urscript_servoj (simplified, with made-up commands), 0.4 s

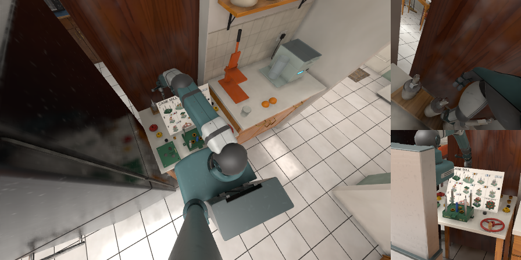R joints -10 77 54 14 5, 787 147 188, -4 5 -100, 99 11 -3, 62, tips 15 8 124, 24 85 126, 7 85 125. Torso joints 936. Base. Camera -2 151 1006, 41 -15 -90, -35 -94 0
servoj([-0.1751, 1.3414, 0.9349, 0.2500, 0.0853])
rq_move(90)
set_thumb([0.015, 0.008, 0.124])
set_index([0.024, 0.085, 0.126])
set_middle([0.007, 0.085, 0.125])
set_torso([0.936])
set_base([0.000, 0.000, 0.0000])

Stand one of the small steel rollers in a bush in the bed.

servoj([-0.1736, 1.4445, 0.8420, 0.2404, 0.0841])
rq_move(91)
set_index([0.024, 0.085, 0.125])
set_base([0.000, 0.000, 0.0002])
